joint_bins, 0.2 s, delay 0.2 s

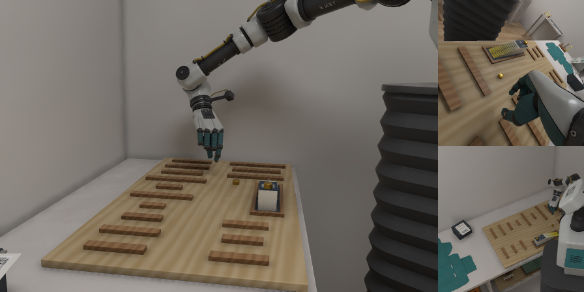R joints -39 80 51 144 -77 -131, 116 -633 80, 0 2 -100, 37 93 2, 20, tips 15 22 124, 15 71 125, 6 44 74, -10 41 66, -21 39 60. Torso joints 443. Base. Camera 907 210 341, -68 -71 -20, -72 69 2

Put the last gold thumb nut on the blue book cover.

118 133 132 138 133 125 54 128 128 128 128 128 128 128 128 128 128 128 128 128 128 128 128 114 145 133
